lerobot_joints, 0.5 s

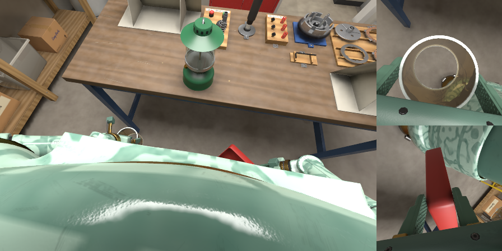R joints 0 49 -41 73 114 -60 -51, 216 -308 651, -10 60 -80, -72 50 47, 40. L joints 9 65 -71 110 12 -52 -83, 253 337 705, 37 2 -93, 0 -100 -2, 103. Torso joints 380. Base. Head 10 69. Camera 107 10 1390, 36 6 -93, 17 -99 0
{"right_j1.pos": 0.3, "right_j2.pos": 48.9, "right_j3.pos": -41.4, "right_j4.pos": 73.1, "right_j5.pos": 114.0, "right_j6.pos": -59.9, "right_j7.pos": -51.3, "right_grip.pos": 36, "left_j1.pos": 8.9, "left_j2.pos": 64.6, "left_j3.pos": -71.4, "left_j4.pos": 109.8, "left_j5.pos": 11.9, "left_j6.pos": -52.2, "left_j7.pos": -83.3, "left_grip.pos": 94, "t1.pos": 379.9, "forward.pos": 0.0, "left.pos": 0.0, "turn_left.pos": 0.0, "pan.pos": 9.9, "tilt.pos": 68.7}

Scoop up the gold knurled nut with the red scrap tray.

{"right_j1.pos": 0.0, "right_j2.pos": 46.3, "right_j3.pos": -39.4, "right_j4.pos": 69.2, "right_j5.pos": 114.3, "right_j6.pos": -62.7, "right_j7.pos": -52.7, "right_grip.pos": 24, "left_j1.pos": 8.9, "left_j2.pos": 63.3, "left_j3.pos": -71.9, "left_j4.pos": 107.7, "left_j5.pos": 12.0, "left_j6.pos": -51.3, "left_j7.pos": -84.0, "left_grip.pos": 85, "t1.pos": 407.2, "forward.pos": 0.0, "left.pos": -0.1, "turn_left.pos": 0.0, "pan.pos": 9.9, "tilt.pos": 68.6}
